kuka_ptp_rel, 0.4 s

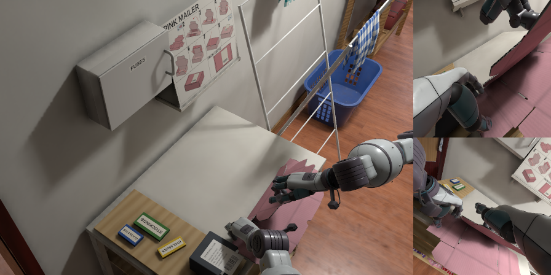R joints 43 30 -60 131 8 -98 63, 496 3 932, 4 0 -100, 100 6 4, 0, tips 84 118 98, 33 100 129, 7 105 137. L joints 28 44 -41 115 25 -58 42, 575 150 804, 0 -14 -99, -98 20 -3, 66, tips 21 -14 153, 30 -101 155, 5 -102 154. Torso joints 543. Base. Camera 249 826 2094, 41 -55 -73, -80 -60 0

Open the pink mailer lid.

R: PTP_REL {A1 -0.48, A2 -1.98, A3 0.38, A4 -8.28, A5 5.55, A6 3.07, A7 -1.23}
R: SET_index({index_x -0.2, index_y -0.2, index_z -1.0})
L: PTP_REL {A1 0.04, A2 0.03, A3 0.05, A4 0.14, A5 -0.04, A6 -0.09, A7 0.03}
L: GRIP(69.3)
L: SET_thumb({thumb_x 0.2, thumb_y -0.4, thumb_z -1.1})
